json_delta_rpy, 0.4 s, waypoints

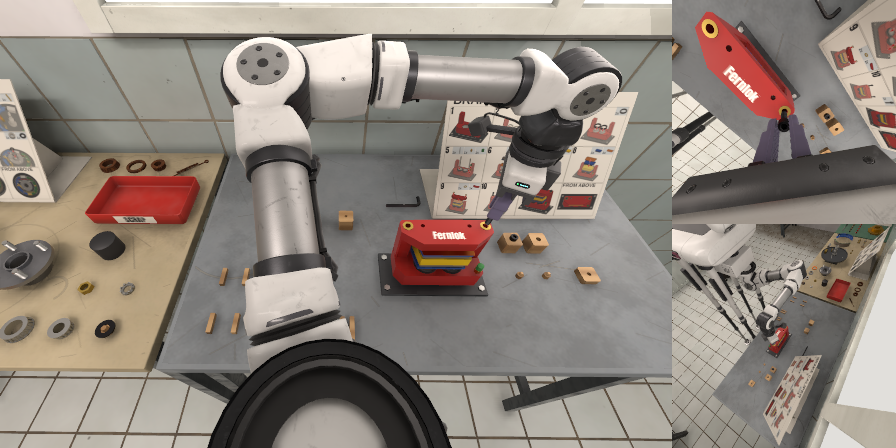R 580 -308 203, 0 0 -100, 87 -50 0, 15. Base. Head -3 52. Camera 245 -4 604, 62 -3 -79, -5 -100 0

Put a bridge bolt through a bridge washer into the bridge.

{"arm": {"position": {"x": 0.0, "y": -0.5, "z": -4.1}, "rotation": {"roll": 0.3, "pitch": 0.0, "yaw": -0.1}, "grip": 0.00}, "base": {"forward": -0.1, "left": 0.0, "turn_left": 0.0}}
